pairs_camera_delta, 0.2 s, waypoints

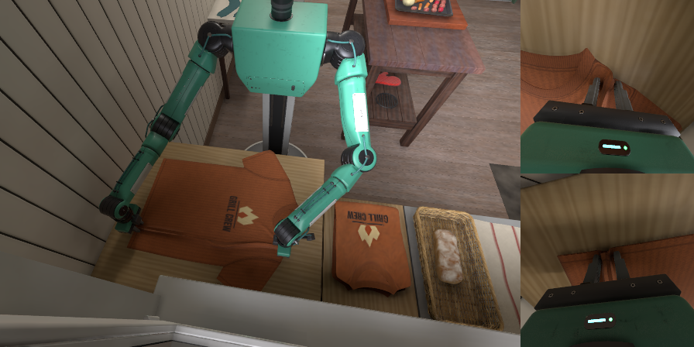R -526 228 1100, 2 51 86, 15 -85 50, 25. L 94 306 1046, 1 51 86, -16 85 -51, 28. Base. Camera 1871, -1 -51 -86

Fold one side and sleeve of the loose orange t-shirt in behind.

R: position x=-1 y=+0 z=+3 rotation rx=+0.1 ry=+0.3 rz=+0.4 grip=+3 | L: position x=+0 y=+2 z=+3 rotation rx=-0.1 ry=+0.0 rz=+0.0 grip=+1
